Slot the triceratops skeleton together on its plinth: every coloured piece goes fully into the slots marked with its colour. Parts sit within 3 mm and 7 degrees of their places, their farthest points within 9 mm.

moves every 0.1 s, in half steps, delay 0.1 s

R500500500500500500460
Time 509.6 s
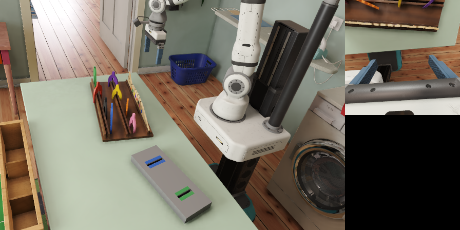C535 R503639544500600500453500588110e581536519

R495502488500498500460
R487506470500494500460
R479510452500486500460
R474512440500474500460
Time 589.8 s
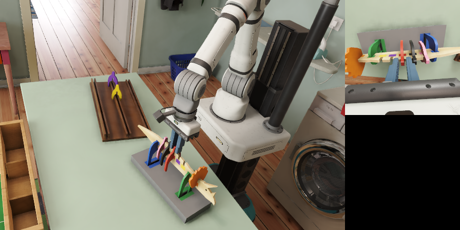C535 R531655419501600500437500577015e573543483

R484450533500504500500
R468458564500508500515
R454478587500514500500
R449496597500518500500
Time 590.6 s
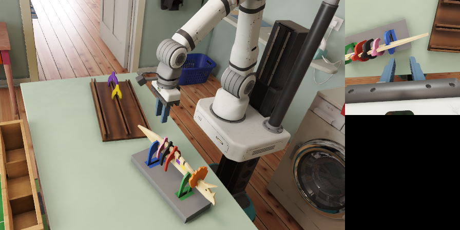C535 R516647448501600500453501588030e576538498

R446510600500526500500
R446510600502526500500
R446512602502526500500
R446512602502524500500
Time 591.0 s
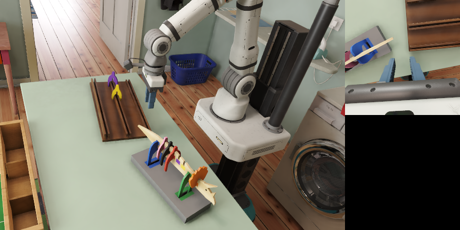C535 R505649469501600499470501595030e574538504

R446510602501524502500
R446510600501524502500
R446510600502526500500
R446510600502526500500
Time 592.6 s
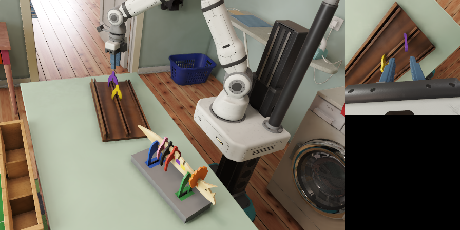C535 R462661551501600499536500593030e540552529

R493522513
hold
R500500500502500500500
hold
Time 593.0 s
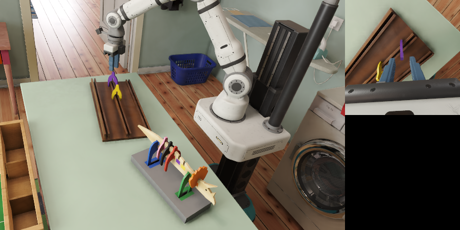C535 R461665553501600499537501593030e536555532

hold
R500512498
R499526498
R498532500
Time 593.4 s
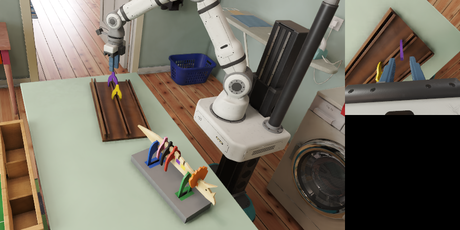C535 R461667553501600500537500593030e536556532

R498528500
R502518500
hold
hold
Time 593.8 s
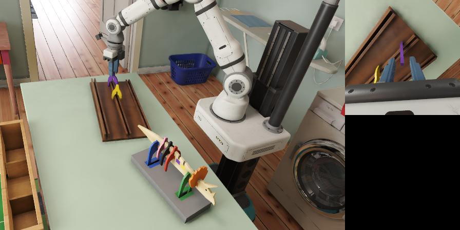C535 R461672553501600500537500593030e533558533

R500498500500500500470
hold
hold
hold
hold
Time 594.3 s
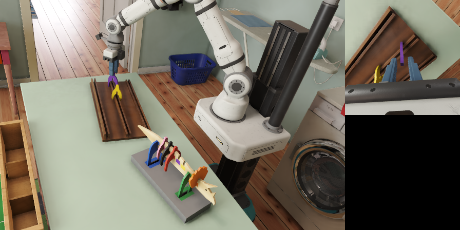C535 R461671553501600500537500593019e533558533

hold
hold
hold
R500494500
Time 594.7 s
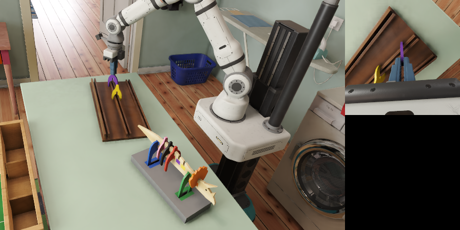C535 R461671553501600500537500593005e533558533

R500470500
R503442497
R511420482500498500500
R519412464500494500500
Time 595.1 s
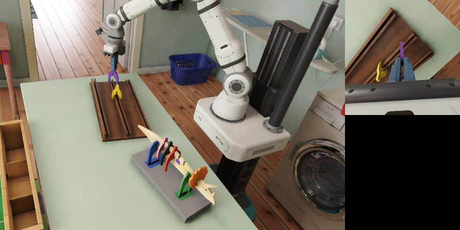C535 R461664553500600500537500593005e536555532

R532424438500488500500
R545442418500484500500
R550456407500480498500
R550464405499478498500
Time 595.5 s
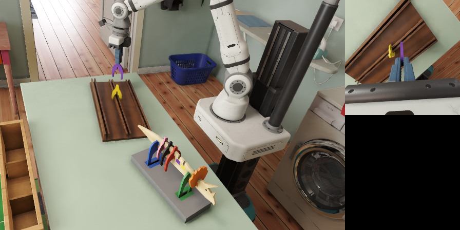C535 R469649539500600500528500596005e548547525

R551472403498476500500
R553476404498476500500
R553478402500476500500
R553480402500478500500
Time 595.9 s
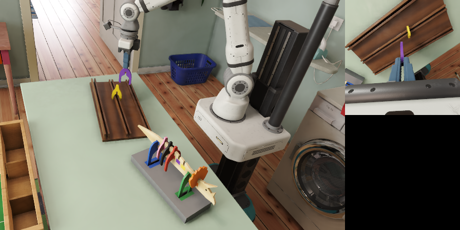C535 R479643519500600500512500599005e560541517

R553480402498478500500
R553480402499476498500
R551480401499476498500
R552480400498476500500
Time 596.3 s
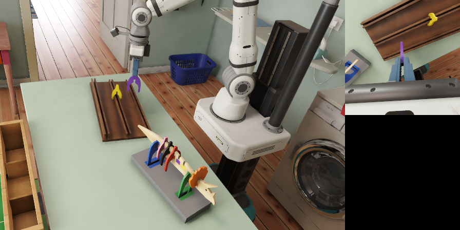C535 R490639498501600501495499600005e571538512

R554480400498478500500
R553480402498478500500
R551480401498476500500
R551480401500476500500
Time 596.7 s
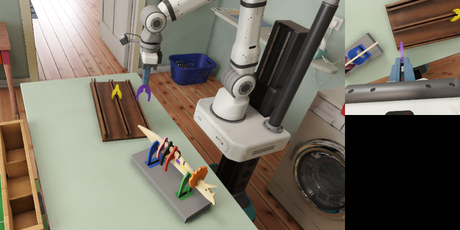C535 R501635477500600500478500598005e579536509

R552478400500478500500
R552480400499478498500
R552480400499476498500
R552480400498476500500
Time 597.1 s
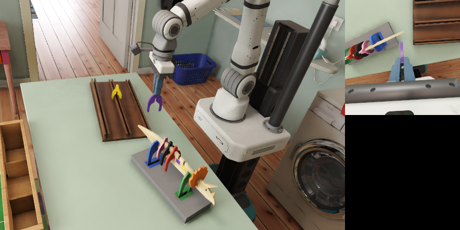C535 R512630457501600501462500593005e582536507

R552480400498476500500
R554480400498478500500
R552482400499478498500
R552486400500478498500
